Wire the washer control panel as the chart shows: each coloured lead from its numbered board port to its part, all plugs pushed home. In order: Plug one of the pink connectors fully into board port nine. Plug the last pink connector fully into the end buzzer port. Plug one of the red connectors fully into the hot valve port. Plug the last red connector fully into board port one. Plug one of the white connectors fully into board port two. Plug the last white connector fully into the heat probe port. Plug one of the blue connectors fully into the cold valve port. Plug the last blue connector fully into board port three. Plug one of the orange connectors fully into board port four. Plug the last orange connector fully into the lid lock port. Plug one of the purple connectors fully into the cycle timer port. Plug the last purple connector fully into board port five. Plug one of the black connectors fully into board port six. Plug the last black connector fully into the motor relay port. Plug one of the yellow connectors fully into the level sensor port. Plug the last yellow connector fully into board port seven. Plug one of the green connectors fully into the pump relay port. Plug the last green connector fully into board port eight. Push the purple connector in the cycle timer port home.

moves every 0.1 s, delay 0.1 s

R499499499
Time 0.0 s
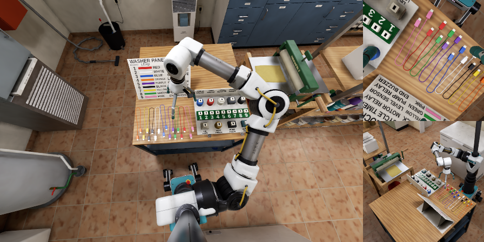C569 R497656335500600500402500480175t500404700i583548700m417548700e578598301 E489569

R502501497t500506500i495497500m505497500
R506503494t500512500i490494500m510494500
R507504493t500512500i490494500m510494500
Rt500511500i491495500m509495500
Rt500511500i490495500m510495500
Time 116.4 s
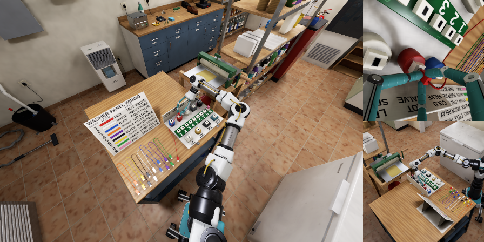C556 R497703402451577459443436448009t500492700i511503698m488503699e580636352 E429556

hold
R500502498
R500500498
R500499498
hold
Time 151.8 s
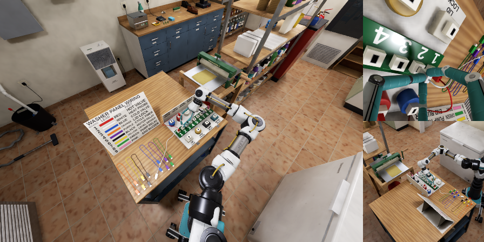C556 R505707377456580459439440448005t500499697i513504699m490504699e601648339 E429556

hold
hold
Rt500508497i480491492m519490492
hold
hold
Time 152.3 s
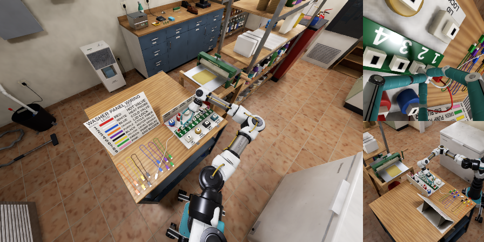C556 R505707377454578458440438449005t500499697i513505699m490505699e601649339 E429556

Rt500491504i488495496m512494496
Rt500489504
Rt500489504
Rt500496501i488497496m513496495
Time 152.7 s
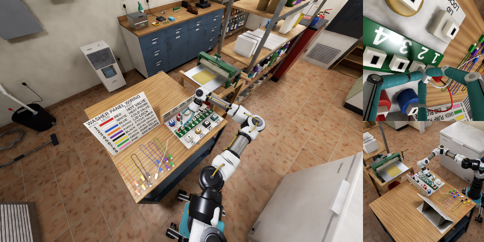C556 R505707377454578458440438449011t500490700i513503699m489503699e601649339 E429556

Rt500503498
Rt500506498m511497496
hold
hold
hold
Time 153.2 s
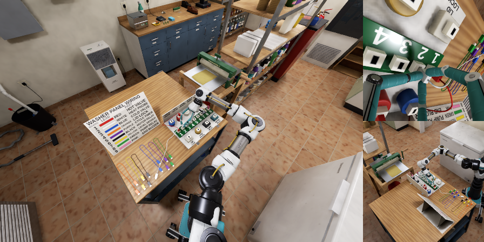C556 R505707377454578458440438449009t500493699i513503698m489503699e601649339 E429556

R499500497t500502499
R498500497t500503498
Rt500504498
R499500497
hold
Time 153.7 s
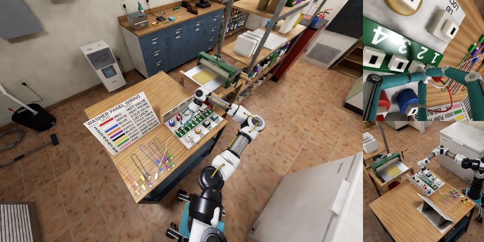C556 R504707377454578458440438449008t500494698i513504698m489504699e601649339 E429556

Rt500503500
hold
hold
Rt500499500i475490489m524490489
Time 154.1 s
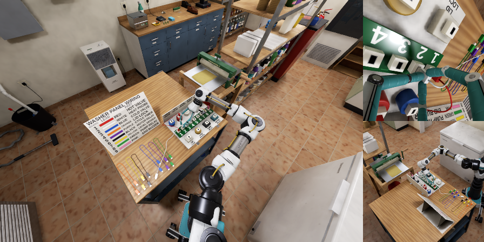C556 R504707377454578458440438449008t500495698i513504699m489504699e601648339 E429556

Rt500498500m525489489
Rt500498500
Ri476493490m524492490
Rt500502500i476494491m524494490
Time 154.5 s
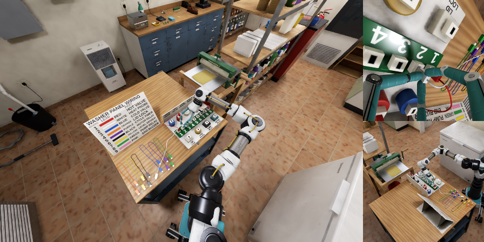C556 R504707377454578458440438449008t500492699i512502698m489501698e601648339 E429556

Rt500504500
hold
hold
Rt500502499
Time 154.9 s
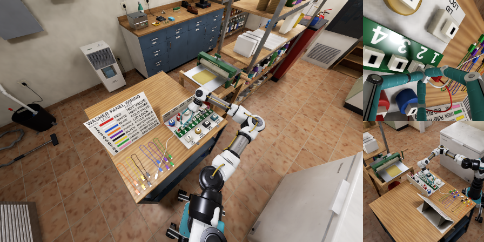C556 R504707377454578458440438449008t500493699i512502698m489502698e601648339 E429556

hold
Rt500504498
Rt500505498
Rt500506498
Rt500506498
hold
R501501498
R501502498
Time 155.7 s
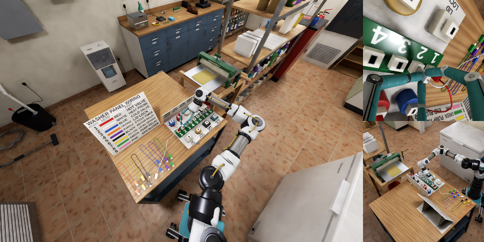C556 R504707377454578458440438449007t500494698i512502698m489502698e601648339 E429556

R501504498
R500505498
R500506498
R500506498
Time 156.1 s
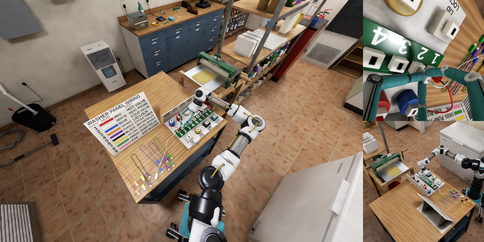C556 R504708377454578458440438449007t500495698i512503698m489503698e601649339 E429556

hold
hold
hold
R500502498
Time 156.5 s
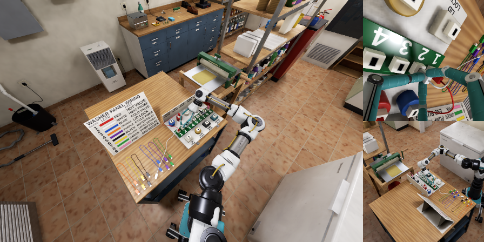C556 R504709377454578458440438449006t500496697i512504698m489504698e600649339 E429556

R500498498
R500496498
hold
hold
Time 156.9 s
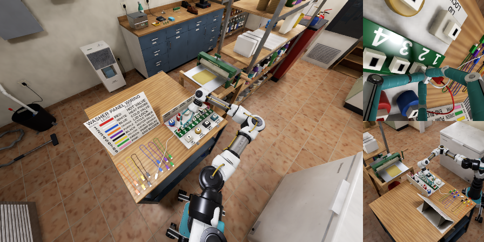C556 R504709377454578458440438449007t500495698i512503698m489504698e601649339 E429556

hold
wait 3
R501497498
hold
hold
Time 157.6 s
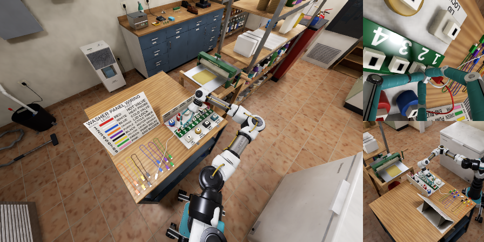C556 R504708376454579458440438449007t500494698i512503698m489503698e601648338 E429556

Rt500487500i510506500m488507500
Rt500489498i514508500m487508499
Rt500490497i513508499m488508498
Rt500494500i506505500m494505500
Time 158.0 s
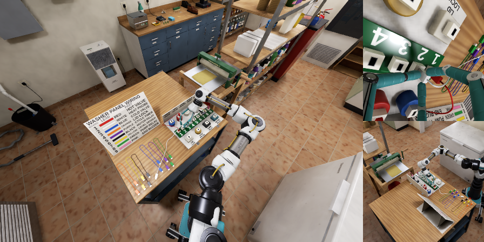C556 R504708376454579458440438449023t500485697i518506698m482507698e601648338 E429556

Rt500497503i496501501m502501502
Ri493499502m505499502
Rm506498502
hold
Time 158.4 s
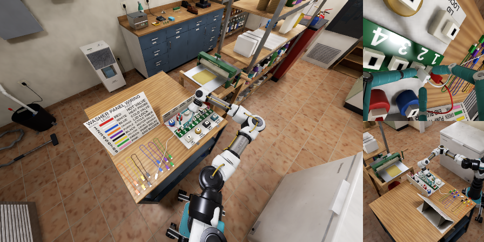C556 R504708376454578458440438449032t500480699i521511699m479511699e601648338 E429556

Ri498500500
hold
hold
R500495499504500496500
R500491498507500492500e497499503
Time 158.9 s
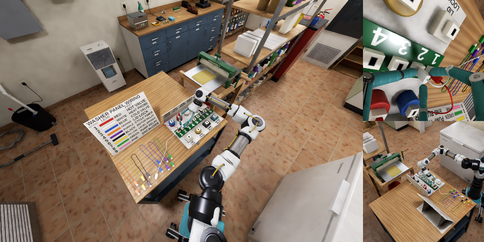C556 R504708376454578458440438449027t500480699i517510699m483509700e601648338 E429556

R499488497512500488500e496494503
R497486495516500484500
R495486493522499477500
R493486491526499472500
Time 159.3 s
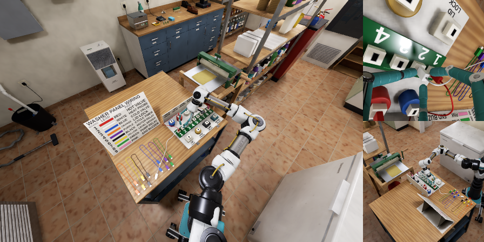C556 R505706376463587467434450443027t500480699i517510699m483509700e600647339 E429556

R492487492526499472500
R493490493523499476500
R495493496515500484500
hold
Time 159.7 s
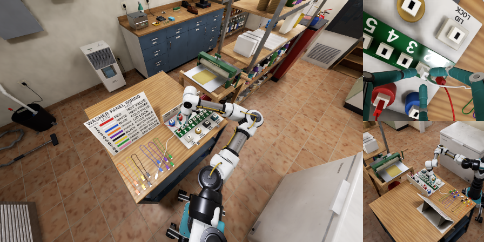C556 R505703376491599492426488434027t500480699i517510699m483509700e595641343 E429556

R500497498
hold
hold
hold
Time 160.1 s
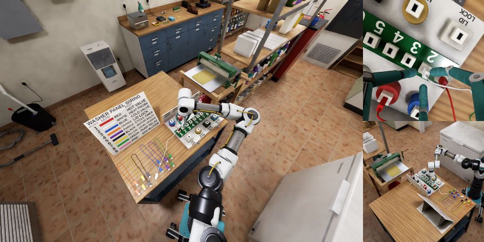C556 R505702376499600499425498434027t500480699i517510699m483509700e592640345 E429556

hold
hold
R501500499
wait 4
Ri496498501m505498500
hold
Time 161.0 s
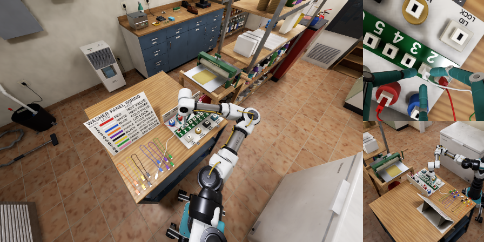C556 R505703376499600499425498434027t500480699i517510699m483509700e592640345 E429556

Ri496498501m505498500
Ri495497500m505497500
Ri494497500m505497500
hold
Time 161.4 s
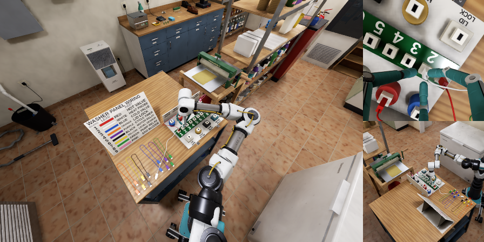C556 R505703376499600499425498434019t500480699i512507700m489507700e592640345 E429556

hold
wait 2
R499499498
R499501498
R499503498
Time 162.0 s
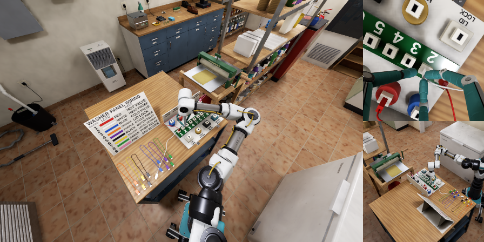C556 R505703376499600499425498434012t500480699i508505700m492505700e592640345 E429556

R500505498
R501507499e500503501
R502509499
R502510500
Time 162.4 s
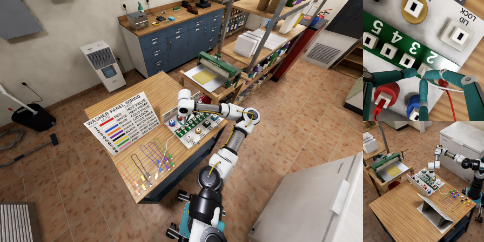C556 R504705376499600499425498434012t500480699i507505700m492505700e592640345 E429556

R502513500
R501513500
Ri502501502m500501502
R501507500i501501502m501501502
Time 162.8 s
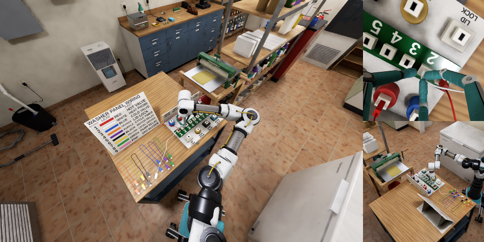C556 R504706378498600499425498434011t500480699i507504698m493504698e592641347 E429556

R501502500i500500502m502501502
R501501500i498500502
hold
Ri500500501m497501501
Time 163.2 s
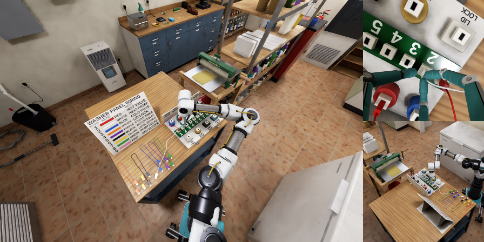C556 R504706378498600499425498434010t500480699i507504699m494504699e592641347 E429556

Ri501500500m496501500
Rm494501500
Ri502500501m494501501
R501496499t500499501i513507501m488507501
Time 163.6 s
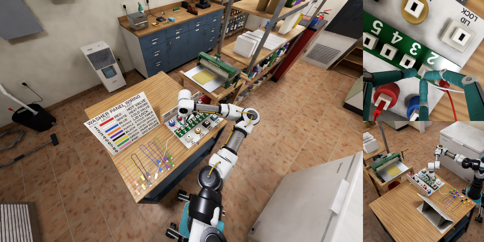C556 R504706377498600498425498434012t500480699i507505699m493504699e592641346 E429556

R500486499t500494501i520511501m481511501
R499471496500501500500t500492500i524513500m478513500
R496454489500504501500i510505500m492505500e494504505
R492446480497512502500i501500500m501500500e493503506
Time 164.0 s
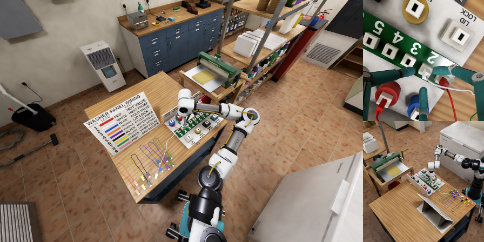C556 R504703376499600498425498434043t500475700i525515700m475514699e592641345 E429556

R488445471494522504500t500499500i496498500e493494504
R485456465491531504500e496489501
R485473464488538504500i498499500e500489498
R485488465485541503500
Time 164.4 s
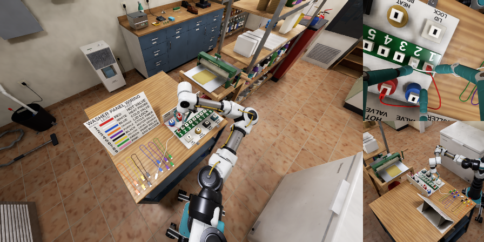C556 R501687369494600495414493449045t500472699i526515699m475514699e590640346 E429556

R485498467483543502500
R486502468482543500500
R486504468481542498500
R486504468480541495500
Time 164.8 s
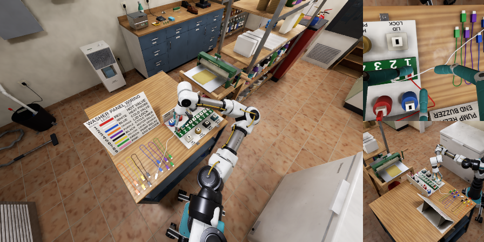C556 R496684358487598483401486494044t500472699i525514699m475514699e591637345 E429556

R486505469479541493500
R485505469479540490500e497497502
R485505469478539488500e494502505
R485504469478538486500e491503507
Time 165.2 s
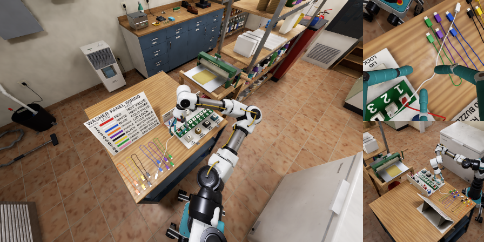C556 R491686347483593469409496540044t500472699i525514699m475514699e591634345 E429556

R485505470478537484500e490500507
R485505470478536482500e488498508
R485505470478535479500
R485505470478534477500
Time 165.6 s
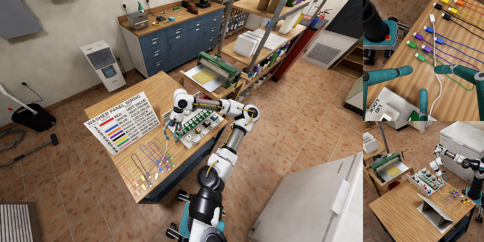C556 R486687337482587454434523571044t500472699i525514699m475514699e588634347 E429556

R485505470478532475500
R485504470479530474500
R486504472481527474500
R487504475484524475500
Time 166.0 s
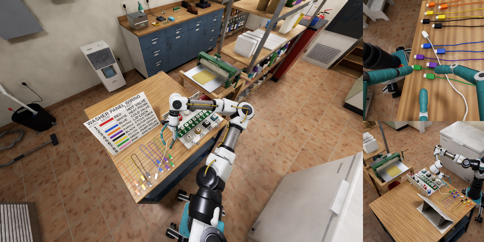C556 R481689327485579440472554579044t500472699i525514699m475514699e582634351 E429556

R489503479487519478500
R492502484490514484500
hold
R499499495497504496500
